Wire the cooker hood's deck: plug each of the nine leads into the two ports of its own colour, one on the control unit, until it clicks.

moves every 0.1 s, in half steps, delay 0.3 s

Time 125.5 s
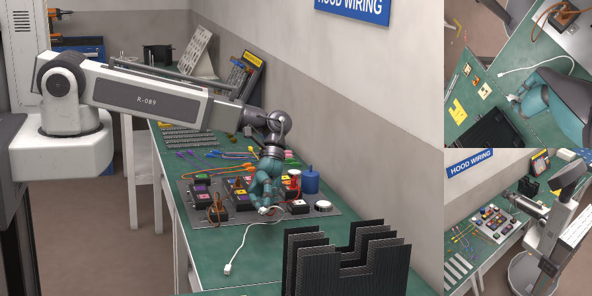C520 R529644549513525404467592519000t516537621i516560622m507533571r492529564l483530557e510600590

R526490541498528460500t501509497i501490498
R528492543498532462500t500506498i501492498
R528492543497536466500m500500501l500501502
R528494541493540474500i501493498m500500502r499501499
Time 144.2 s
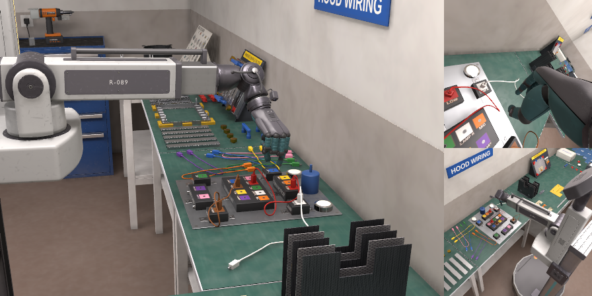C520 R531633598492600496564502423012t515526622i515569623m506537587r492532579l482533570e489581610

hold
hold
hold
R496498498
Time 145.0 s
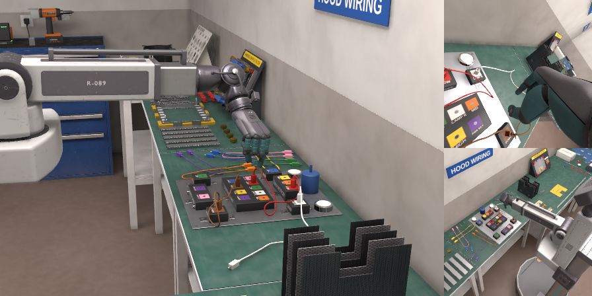C520 R524633596492600496564502423012t515526622i515569623m506537587r492532579l482533570e483581609

R501490472497474526500
R503500470495464536500
R505508468496460540500
R503510466496458540500
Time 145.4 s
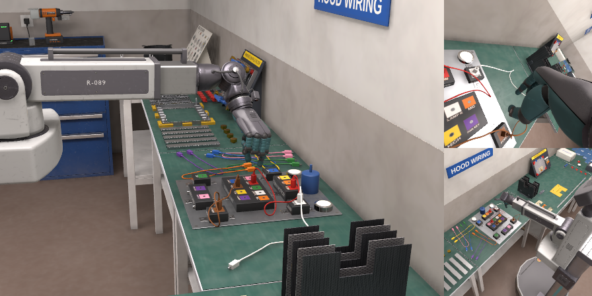C520 R523631593485599494569506428012t515526622i515569623m506537587r492532579l482533570e485578606

R501512464498456540500
R501512466502456540500
R501514464504456540500
R501516464505456538500
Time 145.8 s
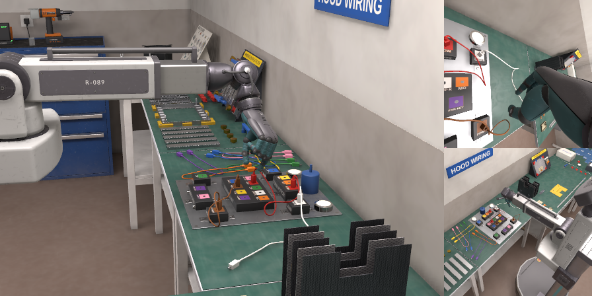C520 R523633586461590482583526451012t515526622i515569623m506537587r492532579l482533570e494578599

R498516462507456536500
R498516462509454536500
R498516462511454534500
R498516462513454532500
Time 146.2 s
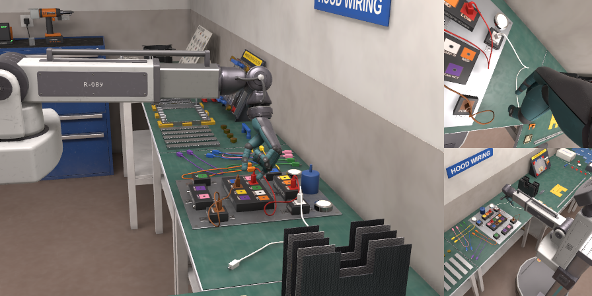C520 R522635579446579471584549476012t515526622i515569623m506537587r492532579l482533570e501579593

R497516462515452529500
R495516462517452529500
R495516462519452527500
R497514462519452523500
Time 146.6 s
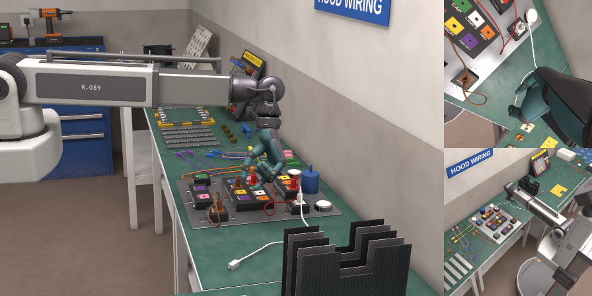C520 R521638571440567457572569508012t515526622i515569623m506537587r492532579l482533570e507582584

R495512464516452505500
R491512466515454485500
R487512465515452481500
R488514460516446487500
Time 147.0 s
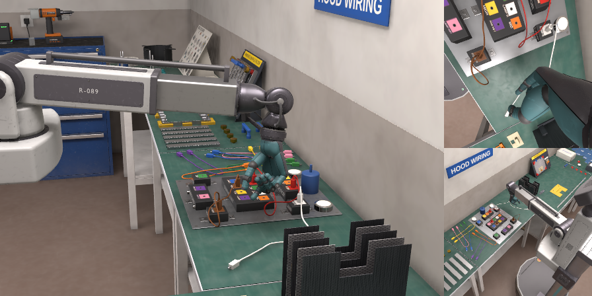C520 R520642561447563443546578543012t515526622i515569623m506537587r492532579l482533570e510586574

R490516458514444495500
R492516456514444503500
R492518456516446511500
R494516458517450517500
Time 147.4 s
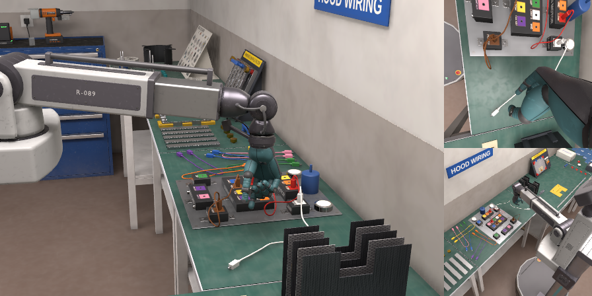C520 R519644554474573437535568565012t515526622i515569623m506537587r492532579l482533570e500586567

R497514462519456527500
R499512466523460535500
R503512472526466539500
R501510474527468537500
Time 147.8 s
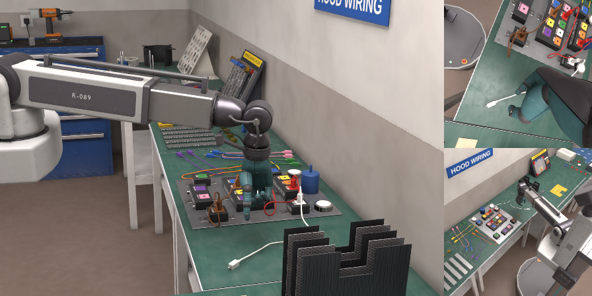C520 R517649544494581441497559581012t515526622i515569623m506537587r492532579l482533570e502589553

R499512470531464525500
R497514464534460509500
R495516462538458498500
R493518464540458492500
